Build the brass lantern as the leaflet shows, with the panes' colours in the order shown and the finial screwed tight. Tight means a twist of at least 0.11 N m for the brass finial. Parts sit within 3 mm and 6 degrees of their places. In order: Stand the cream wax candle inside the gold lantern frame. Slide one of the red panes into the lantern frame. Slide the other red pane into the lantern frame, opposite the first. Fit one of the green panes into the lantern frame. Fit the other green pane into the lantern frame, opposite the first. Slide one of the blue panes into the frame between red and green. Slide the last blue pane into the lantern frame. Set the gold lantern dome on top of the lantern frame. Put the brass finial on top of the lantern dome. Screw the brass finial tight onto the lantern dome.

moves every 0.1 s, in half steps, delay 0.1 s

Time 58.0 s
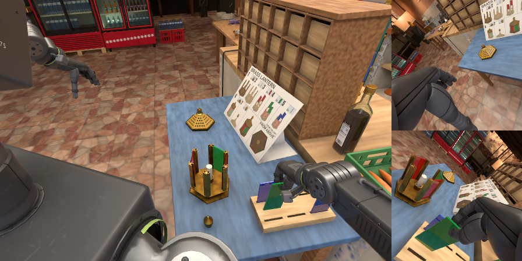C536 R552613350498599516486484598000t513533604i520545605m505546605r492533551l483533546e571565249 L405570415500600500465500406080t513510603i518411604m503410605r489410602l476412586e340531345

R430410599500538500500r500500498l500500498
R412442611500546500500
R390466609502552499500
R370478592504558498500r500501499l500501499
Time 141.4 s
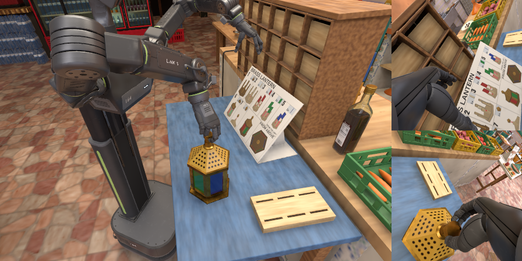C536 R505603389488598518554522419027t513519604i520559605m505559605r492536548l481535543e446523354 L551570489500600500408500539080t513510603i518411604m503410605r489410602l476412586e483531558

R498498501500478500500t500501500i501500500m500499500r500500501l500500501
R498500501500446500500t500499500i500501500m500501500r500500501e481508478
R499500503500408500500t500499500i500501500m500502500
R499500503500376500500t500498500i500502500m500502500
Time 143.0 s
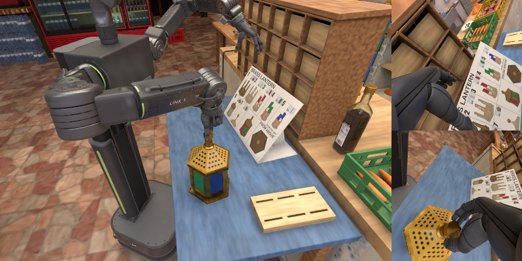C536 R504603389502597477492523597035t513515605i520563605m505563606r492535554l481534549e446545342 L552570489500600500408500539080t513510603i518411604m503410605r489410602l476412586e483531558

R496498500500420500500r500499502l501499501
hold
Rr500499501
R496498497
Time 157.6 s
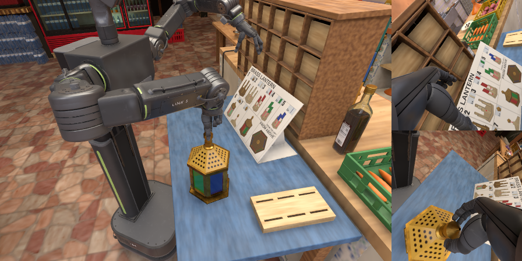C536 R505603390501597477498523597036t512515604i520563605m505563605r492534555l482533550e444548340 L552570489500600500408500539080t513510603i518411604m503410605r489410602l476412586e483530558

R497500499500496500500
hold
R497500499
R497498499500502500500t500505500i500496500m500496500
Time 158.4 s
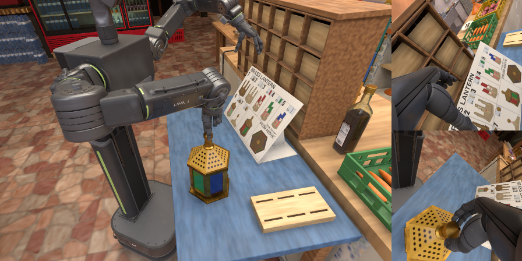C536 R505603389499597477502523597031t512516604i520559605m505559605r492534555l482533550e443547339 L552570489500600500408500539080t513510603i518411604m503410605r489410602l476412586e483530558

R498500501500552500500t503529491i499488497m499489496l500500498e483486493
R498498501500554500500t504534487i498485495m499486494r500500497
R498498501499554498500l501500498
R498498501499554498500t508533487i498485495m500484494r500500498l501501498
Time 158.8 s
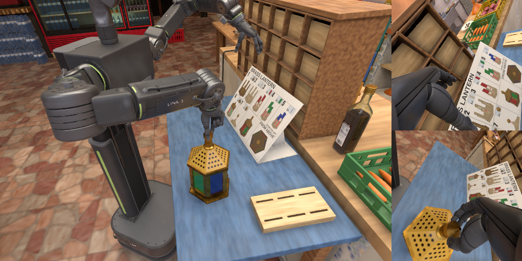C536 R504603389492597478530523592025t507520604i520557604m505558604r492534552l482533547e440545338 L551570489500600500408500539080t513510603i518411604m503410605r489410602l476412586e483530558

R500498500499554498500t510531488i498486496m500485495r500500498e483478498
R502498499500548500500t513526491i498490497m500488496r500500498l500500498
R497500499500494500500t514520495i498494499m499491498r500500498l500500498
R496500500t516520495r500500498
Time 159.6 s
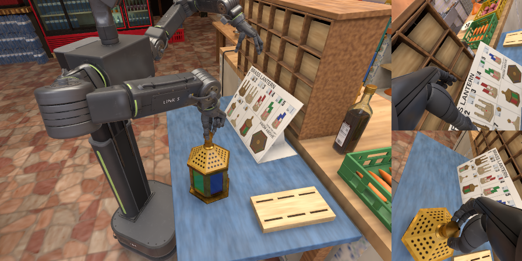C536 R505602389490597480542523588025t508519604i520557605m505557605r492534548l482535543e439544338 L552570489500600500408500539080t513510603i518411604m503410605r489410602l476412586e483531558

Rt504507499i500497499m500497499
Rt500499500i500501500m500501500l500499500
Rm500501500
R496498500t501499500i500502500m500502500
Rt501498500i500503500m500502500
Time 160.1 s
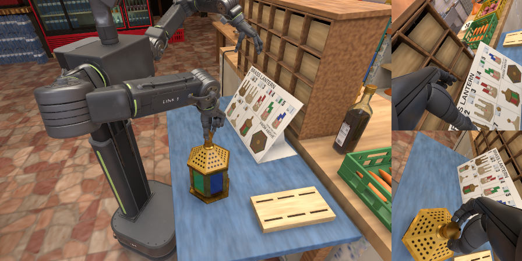C536 R504603389490597479542523588030t507517604i520559605m505559605r492534548l482534544e439544338 L551570489500600500408500539080t513510603i518411604m503410605r489410602l476412586e483531558

Rt502495500i500505500m500505500r500500501l500500501
Rt504496500m500505500
Rt504498500m500503500r500499505l500499504
R497490499t503497500i500504500m500504500l500500503
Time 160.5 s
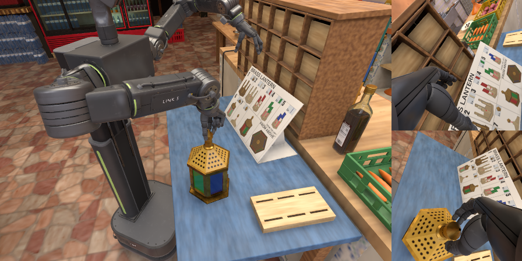C536 R505602389490597479542523588039t511513604i520564605m505564605r492534550l482533545e439544338 L552570489500600500408500539080t513510603i518411604m503410605r489410602l476412586e483530558

R496468500t502492500i500509500m500509500l500500502
R486442496502500499500t501490500i500511500m500511500r499500503l501500503
R467416490505500497500
R438412477511500494500
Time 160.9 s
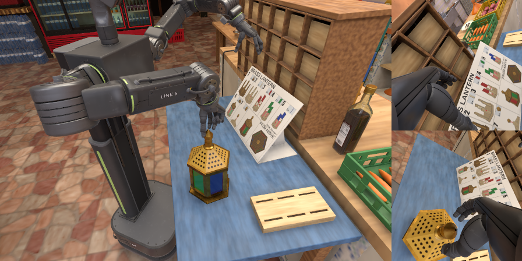C536 R503595389490598480542522588058t512504604i520574605m505575605r491533555l482533549e436542337 L552570489500600500408500539080t513510603i518411604m503410605r489410602l476412586e483531558

R400424463516500491500
R374446452522500490500e351524451
R361460448524500489500
R370468452524500489500
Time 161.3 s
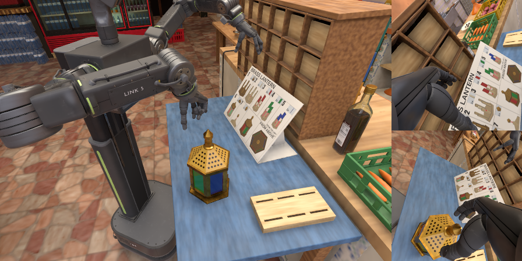C536 R486584383496599490543510590060t512503604i520575605m505576605r491533555l482533550e415544330 L551570489500600500408500539080t513510603i518411604m503410605r489410602l476412586e483531558

R393476462519498492500
R427484474513498495500
R458492486
hold
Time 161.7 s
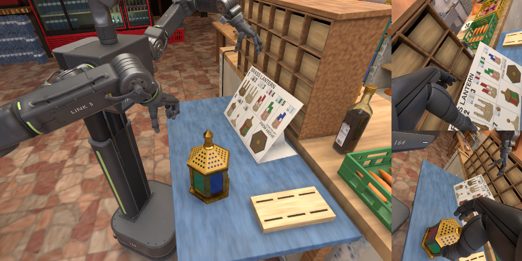C536 R472581377501600499543500590060t512503604i520575605m505576605r491533555l482533550e397552328 L551570489500600500408500539080t513510603i518411604m503410605r489410602l476412586e484530558

R493500499501500502500
R498500501
hold
hold
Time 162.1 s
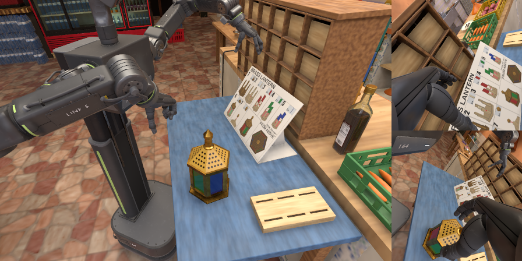C536 R472581377500600500543500590060t512503604i520575605m505576605r491533555l482533550e397552328 L551570489500600500408500539080t513510603i518411604m503410605r489410602l476412586e484530558

hold
hold
R498498501
hold
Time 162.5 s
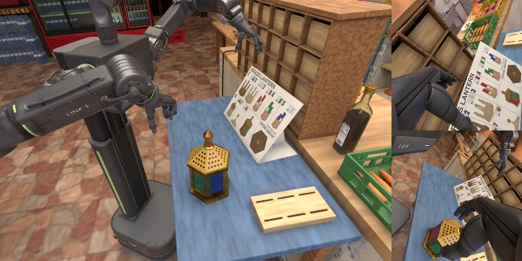C536 R472581377500600500543500590060t512503604i520575605m505576605r491533555l482533550e397552328 L551570489500600500408500539080t513510603i518411604m503410605r489410602l476412586e484530558

hold
hold
hold
hold
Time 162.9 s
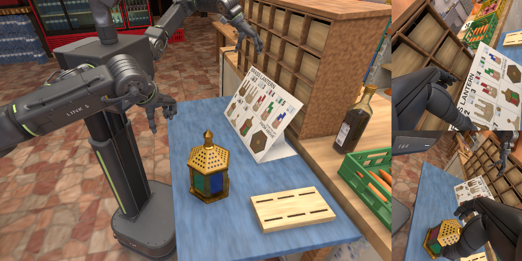C536 R472581377500600500543500590060t512503604i520575605m505576605r491533555l482533550e397552328 L551570489500600500408500539080t513510603i518411604m503410605r489410602l476412586e484530558

done
